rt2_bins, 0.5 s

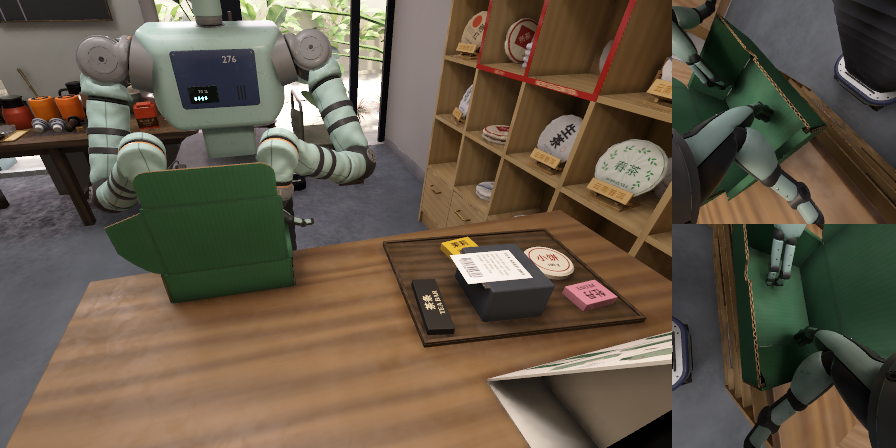R 384 -116 897, -22 -26 -94, 76 56 -33, 81, tips 13 -31 89, 18 110 90, 3 110 91. L 405 104 892, 14 47 -87, -13 88 45, 81, tips 13 31 89, 18 -111 89, 3 -110 91. Base. Camera 1007 64 1336, -81 20 -55, 25 97 0

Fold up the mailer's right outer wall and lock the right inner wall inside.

0 149 125 126 141 118 174 0 128 138 136 128 115 138 129 115 137 128 128 128 128 128 128 0 128 128 128 127 129 129 128 128 128 128 128 128
